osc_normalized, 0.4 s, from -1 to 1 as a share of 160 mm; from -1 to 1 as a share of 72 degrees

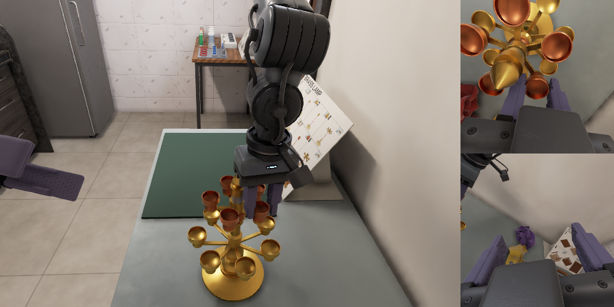R 398 -170 430, 89 42 -17, 38 -48 79, 94. L 510 96 233, 0 0 -100, 71 70 0, 32. Base. Camera 651 -263 597, -42 72 -55, 85 52 3

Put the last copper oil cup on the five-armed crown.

[0.000, 0.000, 0.000, 0.000, 0.000, 0.000, -1.00, 0.000, 0.000, 0.000, 0.000, 0.000, 0.000, -0.01, 0.000, 0.000, 0.000]
